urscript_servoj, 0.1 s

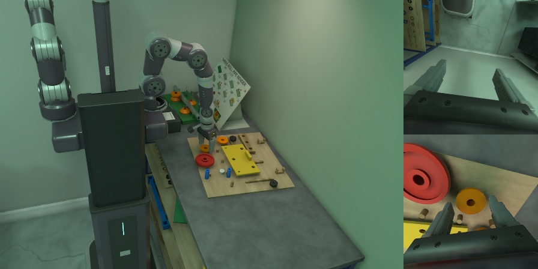R joints 92 9 87 75 22 4 -43, 55 -463 46, 2 -9 -100, 95 31 0, 70. L joints 4 6 9 112 0 52 -4, 386 208 366, 0 0 -100, 0 100 0, 94. Torso joints 902. Base. Camera -1200 84 1082, 75 -31 -58, -33 -94 8
servoj([1.6141, 0.1509, 1.5248, 1.3095, 0.3855, 0.0767, -0.7444]) # right
rq_move(64) # right
servoj([0.0619, 0.1031, 0.1616, 1.9633, 0.0008, 0.9147, -0.0625]) # left
rq_move(0) # left
set_torso([0.902])
set_base([0.000, 0.000, 0.0000])

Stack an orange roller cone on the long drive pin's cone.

servoj([1.6155, 0.1887, 1.5388, 1.2749, 0.4946, 0.0596, -0.8543]) # right
servoj([0.0619, 0.1062, 0.1526, 1.9663, 0.0004, 0.9175, -0.0622]) # left
set_base([0.000, 0.000, 0.0001])
